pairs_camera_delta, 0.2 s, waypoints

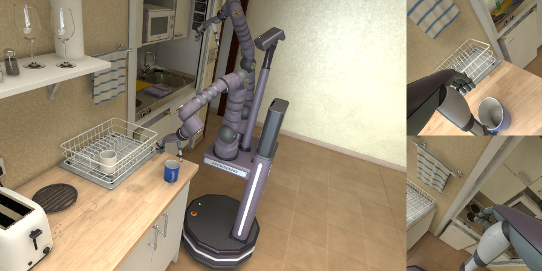R 25 -550 1611, -15 86 48, -91 -31 28, 114, tips 15 -24 137, 21 109 141, 4 109 141, -13 110 136, -28 111 118. L -160 99 1394, -16 86 48, 84 37 -39, 100, tips 15 16 140, 21 -99 141, 4 -99 141, -12 -100 136, -27 -103 121. Camera 933, 15 -86 -48

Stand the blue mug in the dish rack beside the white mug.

R: position x=+0 y=+0 z=+0 rotation rx=+0.1 ry=+0.0 rz=-0.1 | L: position x=+2 y=+0 z=+1 rotation rx=+0.0 ry=+0.0 rz=-0.4 grip=+1 thumb thumb_x=+0 thumb_y=+0 thumb_z=+0 index index_x=+0 index_y=+0 index_z=+0 middle middle_x=+0 middle_y=+0 middle_z=+0 ring ring_x=+0 ring_y=+0 ring_z=+0 little little_x=+0 little_y=+0 little_z=+0
